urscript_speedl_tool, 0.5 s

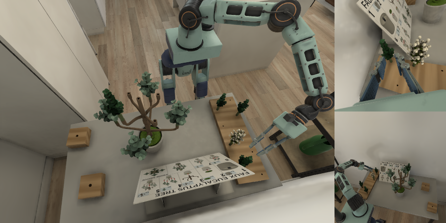R 374 678 210, -66 62 -43, -55 -1 83, 31. Base. Camera 843, -3 86 51, 100 3 0

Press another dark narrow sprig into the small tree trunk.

speedl(in_tool([-0.082, -0.013, 0.077, 0.10, 0.00, -0.09]), a=5)
rq_move(198)
set_base([0.000, 0.000, 0.000])
